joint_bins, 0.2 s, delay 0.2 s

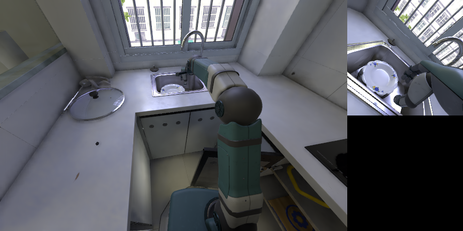R joints -14 28 73 30 0, 737 183 869, 19 4 -98, 95 24 20, 45, tips 15 17 124, 24 77 125, 6 77 125. Torso joints 319. Base. Head 6 46. Camera 20 181 1272, 69 7 -72, 10 -100 0

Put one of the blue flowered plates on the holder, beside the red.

124 164 74 166 129 120 128 128 128 128 128 128 128 128 128 128 128 128 128 128 128
